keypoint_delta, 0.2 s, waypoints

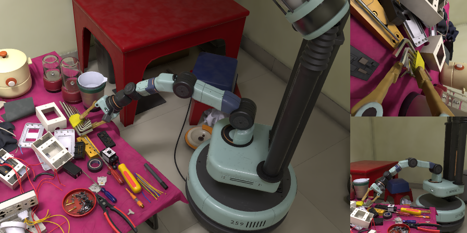R -250 1067 1072, -77 64 -9, -61 -68 41, 31. Camera 1391, 5 69 72, 100 -8 0

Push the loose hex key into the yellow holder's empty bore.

R499502502510508491502505496
